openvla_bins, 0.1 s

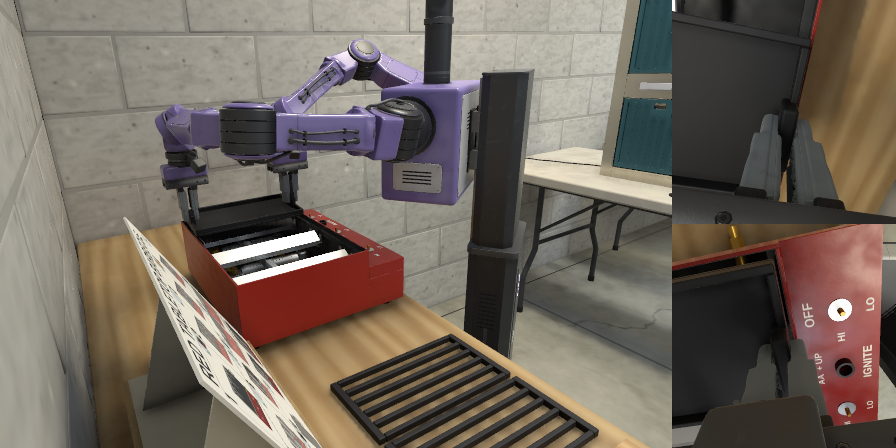R -122 -72 1186, 4 94 33, 87 -20 46, 12. L -346 -22 1068, 3 94 33, -87 19 -46, 12. Base. Camera 505, -4 -94 -33

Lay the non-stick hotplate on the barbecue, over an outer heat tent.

128 131 128 128 128 128 21 127 131 129 128 128 128 22 128 128 128
